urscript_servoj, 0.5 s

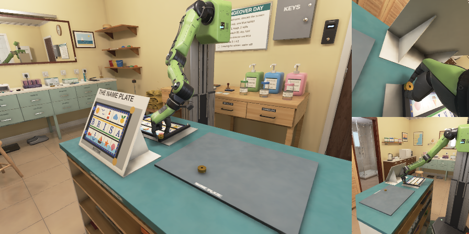R joints 11 37 53 -79 87, 336 -589 35, -19 5 -98, -24 -97 0, 11, tips 14 29 124, 16 65 125, 7 44 67, -10 40 59. Torso joints 933. Base. Camera 1005 -930 367, -80 51 -32, 54 84 -3
servoj([0.1891, 0.6523, 0.9249, -1.3774, 1.5271])
rq_move(227)
set_thumb([0.014, 0.029, 0.124])
set_index([0.016, 0.065, 0.125])
set_middle([0.007, 0.044, 0.067])
set_ring([-0.010, 0.040, 0.059])
set_torso([0.933])
set_base([0.000, 0.000, 0.0000])

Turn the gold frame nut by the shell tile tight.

servoj([0.5437, 0.6119, 0.3865, -1.4577, 2.3129])
rq_move(255)
set_thumb([0.016, 0.042, 0.121])
set_index([0.017, 0.053, 0.122])
set_middle([0.007, 0.044, 0.064])
set_ring([-0.010, 0.041, 0.057])
set_base([0.000, 0.000, -0.0001])
